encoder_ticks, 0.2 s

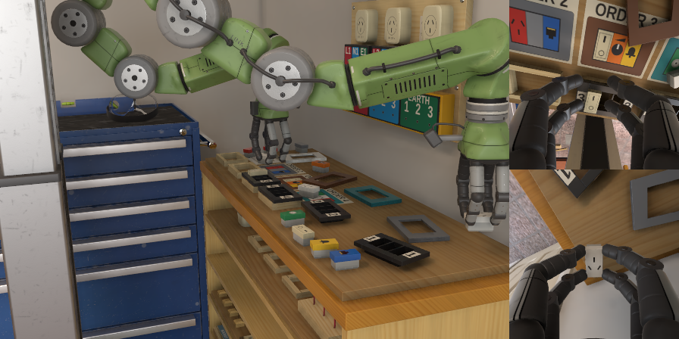R joints 27 35 8 61 134 129 41, 569 -448 91, 2 0 -100, 41 91 0, 18, tips 18 -17 146, 18 17 146, -18 17 146, -18 -17 146. L joints -16 -31 64 74 129 136 -115, 408 104 81, 0 0 -100, 18 -98 0, 30, tips 18 23 146, 18 -22 147, -18 -22 147, -18 23 147. Torso joints 817. Base. Camera -22 -1155 391, 29 92 -25, 95 -30 -2
2357,2447,2137,2740,3572,3513,2511,18,18,-17,146,18,17,146,-18,17,146,-18,-17,146,1868,1698,2778,2884,3514,3597,741,30,18,23,146,18,-22,147,-18,-22,147,-18,23,147,817,0,0,2048

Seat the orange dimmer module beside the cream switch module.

2324,2354,2203,2827,3495,3616,2448,3,18,-8,143,18,4,141,-18,5,142,-18,-5,142,1897,1786,2729,2855,3501,3613,924,34,18,25,146,18,-25,147,-18,-25,147,-18,25,147,818,0,0,2048
